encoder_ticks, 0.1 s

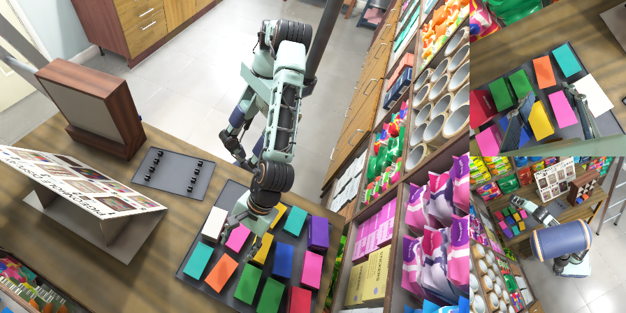R joints -55 58 -5 59 -10 44 38, 526 556 946, 35 14 -92, 36 -93 0, 67. Torso joints 397. Base. Camera 669 684 1656, -35 -46 -82, -85 52 7
1421,2712,1986,2715,1936,2553,2479,67,397,0,0,2048

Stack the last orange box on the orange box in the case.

1431,2752,1989,2674,1938,2551,2470,64,397,0,0,2048
